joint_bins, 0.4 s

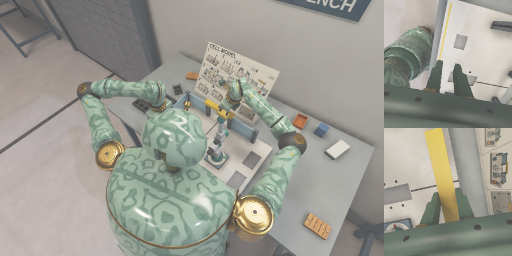R joints 97 17 -75 84 -125 99 140, 578 7 111, 10 34 -94, 97 -26 1, 27. L joints 118 58 -85 137 149 -119 15, 363 215 156, 0 0 -100, 96 -26 0, 20. Torso joints 217. Base. Camera -62 -183 909, 49 29 -82, 43 -90 -7

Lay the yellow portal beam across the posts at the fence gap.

128 128 128 128 128 128 128 103 128 128 128 128 128 128 128 47 128 128 128 128
